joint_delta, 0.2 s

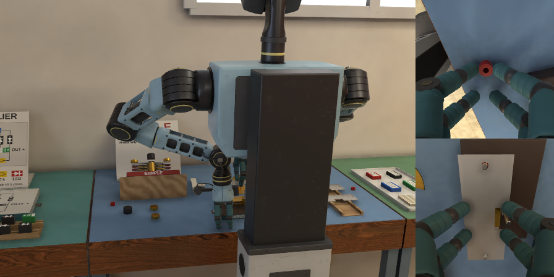R joints 66 25 -92 109 -114 86 85, 359 -26 104, 0 0 -100, -100 -1 0, 34, tips 19 -24 131, 19 26 131, -19 26 131, -19 -24 131. L joints 61 35 -117 128 -137 70 90, 215 74 17, -2 -8 -100, 97 -26 0, 14, tips 19 16 131, 19 -14 131, -19 -14 131, -19 13 131. Torso joints 757. Base. Camera -1118 403 666, 95 -19 -26, -19 -98 2

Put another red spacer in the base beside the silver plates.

R492500493492489490497485t500511497i500483495m500483495r500515495 L500500500499500498499486t500497500i500503500m500503500r500497499 B500500500
